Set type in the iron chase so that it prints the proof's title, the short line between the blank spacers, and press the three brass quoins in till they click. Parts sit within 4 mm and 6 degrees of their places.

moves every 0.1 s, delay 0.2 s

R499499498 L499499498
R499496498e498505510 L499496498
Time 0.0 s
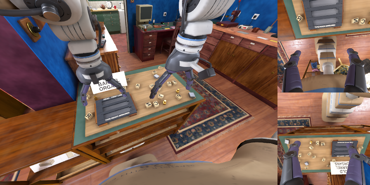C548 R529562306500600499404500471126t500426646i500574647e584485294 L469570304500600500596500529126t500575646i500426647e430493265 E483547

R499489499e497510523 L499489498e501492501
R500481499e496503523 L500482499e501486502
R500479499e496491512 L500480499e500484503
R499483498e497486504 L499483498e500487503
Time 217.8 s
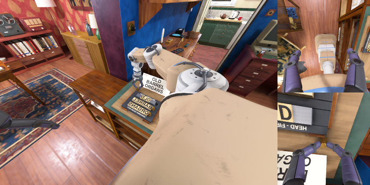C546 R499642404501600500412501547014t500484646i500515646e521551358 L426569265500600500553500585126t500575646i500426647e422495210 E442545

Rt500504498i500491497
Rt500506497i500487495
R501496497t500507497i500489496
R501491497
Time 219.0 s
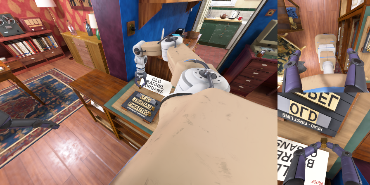C546 R506630395500600501402500518010t500486645i500514645e540542360 L426569265500600500553500585126t500575646i500426647e422495210 E442545

R547499441499445500500
R543499447499450499500
R536500455499458499500
R527503465498467499500
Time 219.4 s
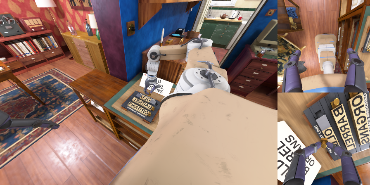C546 R524630373500600502414500449010t500486645i500514645e567542353 L426569265500600500553500585126t500575646i500426647e422495210 E442545

R521506474498476500500
R512507485499487500500
R506507492500494500500
hold
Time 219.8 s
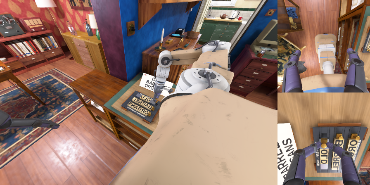C546 R535632360500600500444500417010t500486645i500514645e581543345 L426569265500600500553500585126t500575646i500426647e422495210 E442545

R501500498
hold
hold
hold
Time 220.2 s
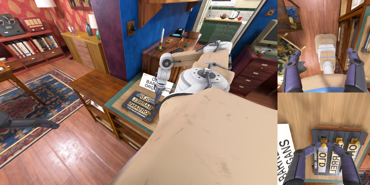C546 R535634359500600500446500416010t500486645i500514645e582543344 L426569265500600500553500585126t500575646i500426647e422495210 E442545

hold
R499498500
hold
R499498500
hold
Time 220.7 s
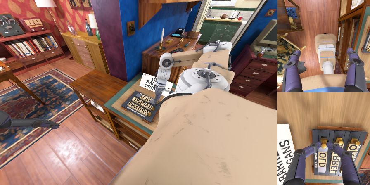C546 R535634359500600500446500416010t500486645i500514645e582543344 L426569265500600500553500585126t500575646i500426647e422495210 E442545

hold
hold
R500498498500497500500
R501499497500494500500
R501503497500495500500
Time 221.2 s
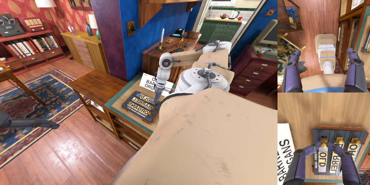C546 R535634360500600500446500416010t500486645i500514645e581543345 L426569265500600500553500585126t500575646i500426647e422495210 E442545

R501507498
R500509499
R500509499
R500507499
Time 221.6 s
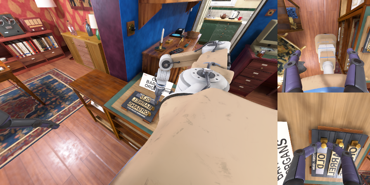C546 R535637359500600500451500413010t500486645i500514645e581543345 L426569265500600500553500585126t500575646i500426647e422495210 E442545

R500505499
R500503499
hold
hold
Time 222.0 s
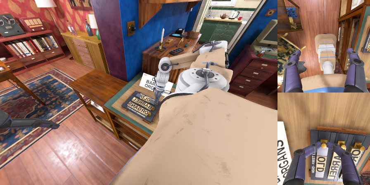C546 R535640359500600500451500413010t500486645i500514645e580543346 L426569265500600500553500585126t500575646i500426647e422495210 E442545

hold
R501501498t500514494i500479490
R501504498t500524487i500465479
R501506498t500528483i500460473
R501508499
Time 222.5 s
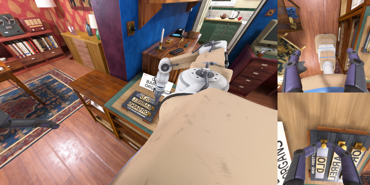C546 R535641359499600500451500413009t500487645i500513645e579543346 L426569265500600500553500585126t500575646i500426647e422495210 E442545

R501510498
R501511498t500527485
hold
hold
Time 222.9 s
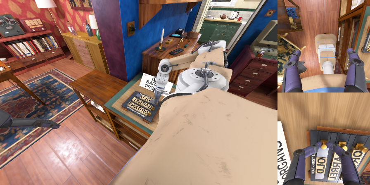C546 R535642360499600501451500413008t500488643i500512644e579543347 L426570265500600500553500585126t500575646i500426647e422495211 E442545

R501504498t500525487i500463478
R501498498t500519491i500470485
R501496498t500514495i500478491
R500494498t500509497i500484494
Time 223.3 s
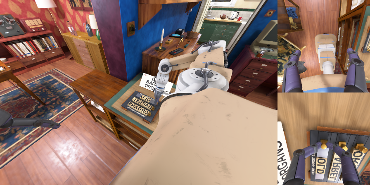C546 R535642360499600500451500413008t500488644i500512644e579543347 L426570266500600500553500585126t500575646i500426647e422495211 E442545

Rt500507498i500487496
Rt500506498i500490496
Rt500505498i500492497
Rt500504498i500493497
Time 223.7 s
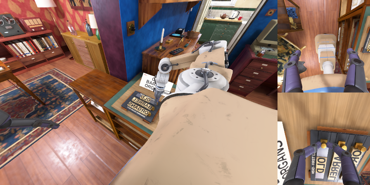C546 R535641359500600500451500413010t500486645i500513646e579543346 L426569265500600500553500585126t500575646i500426647e422495210 E442545

Rt500503499i500495498
Rt500501500i500498500
R501499499t500499500i500501500
Rt500497500i500503500
Rt500497500i500504500
R500498498i500503500
R500496498t500497500i500504500
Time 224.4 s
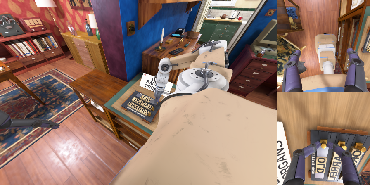C546 R535641359500600500451500413016t500483646i500515646e579543346 L426569265500600500553500585126t500575646i500426647e422495210 E442545

R500491499t500497500
R500484499t500495500i500506500
R500472499t500484500i500517500
R501461498500501500500t500476500i500525500
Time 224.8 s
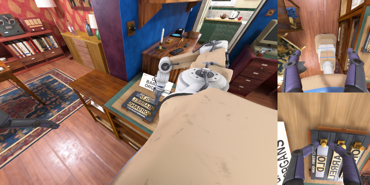C546 R535639359500600500451500413024t500479646i500520646e580543346 L426569265500600500553500585126t500575646i500426647e422495210 E442545

R502457499500502499500t500480500e506491495
R502459499500503499500e503485497
R501470499500503499500e500485500
R501482499500503500500e498488499
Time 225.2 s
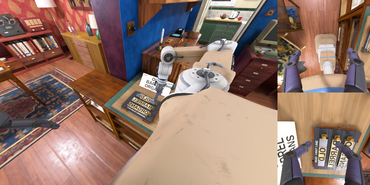C546 R535624360500600501449500414070t500456646i500542647e583541343 L426570265500600500553500585126t500575646i500426647e422495210 E442545

R501491500e497491500
R501496499499501500500e497496501
Re499497501
hold
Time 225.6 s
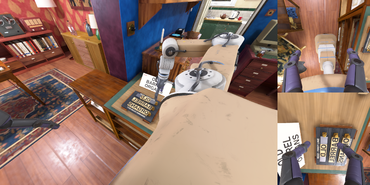C546 R536618360500600500446500416074t500454646i500545646e584536343 L426570265500600500553500585126t500575646i500426647e422495210 E442545

hold
hold
hold
hold
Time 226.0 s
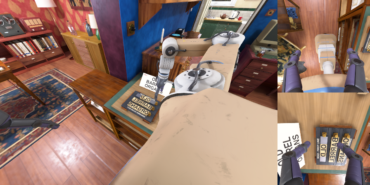C546 R536617360500600500446500416074t500454646i500545646e583534343 L426569265500600500553500585126t500575646i500426647e422495210 E442545

hold
hold
hold
hold
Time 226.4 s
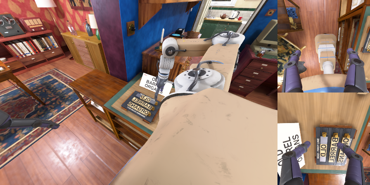C546 R536617360500600500446500416074t500454646i500545646e583534343 L426569265500600500553500585126t500575646i500426647e422495210 E442545

hold
hold
hold
hold
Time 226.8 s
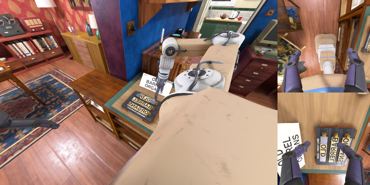C546 R536617360500600500446500416074t500454646i500545646e583534343 L426569265500600500553500585126t500575646i500426647e422495210 E442545

done
